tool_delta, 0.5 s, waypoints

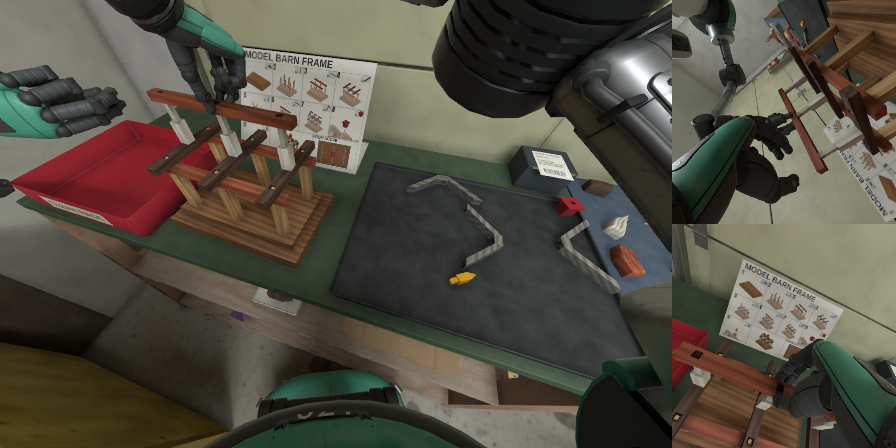R -198 163 389, -19 98 9, 44 0 90, 15, tips 12 34 126, 21 63 127, 4 64 127, -10 40 66, -21 39 60. L -359 152 369, 42 1 91, -91 -1 42, 27, tips 15 -26 125, 24 -68 126, 6 -68 125, -10 -40 67, -22 -39 59. Base. Camera 448, 1 78 62, 100 -1 0

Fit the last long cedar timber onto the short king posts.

R498500508500500500486t501518494i499491498m500490496r500500500l500500500 L499499500500501500501t500500500i500500500m499500500r500500500l500500500 B500499500
